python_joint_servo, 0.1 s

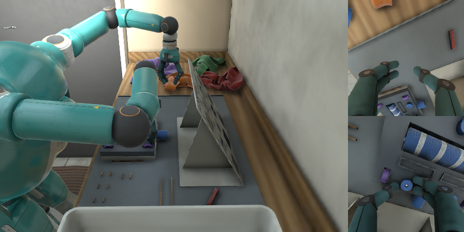R joints 106 33 -69 104 86 -94 -20, 419 33 62, 0 0 -100, -38 93 0, 30, tips 0 -24 145, 12 23 146, -12 23 147. L joints 108 91 -78 102 -77 87 9, 497 360 134, 0 -1 -100, 89 -45 1, 30, tips 0 24 145, 12 -23 146, -12 -22 146. Torso joints 400. Base. Camera 490 -807 606, 2 87 -49, 100 -2 0
right.servo_j([1.850, 0.577, -1.210, 1.808, 1.501, -1.642, -0.341])
right.gripper.move(0.030)
right.move_thumb(0.000, -0.024, 0.145)
right.move_index(0.012, 0.023, 0.146)
right.move_middle(-0.012, 0.023, 0.147)
left.servo_j([1.887, 1.585, -1.366, 1.773, -1.344, 1.522, 0.149])
left.gripper.move(0.030)
left.move_thumb(0.000, 0.024, 0.145)
left.move_index(0.012, -0.023, 0.146)
left.move_middle(-0.012, -0.022, 0.146)
torso.move(0.400)
base.move(0.000, 0.000, 0.000)

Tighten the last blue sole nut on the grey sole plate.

right.servo_j([1.850, 0.574, -1.216, 1.805, 1.498, -1.646, -0.323])
right.gripper.move(0.020)
right.move_thumb(0.000, -0.019, 0.145)
right.move_index(0.012, 0.018, 0.147)
right.move_middle(-0.012, 0.018, 0.147)
left.move_thumb(0.000, 0.023, 0.145)
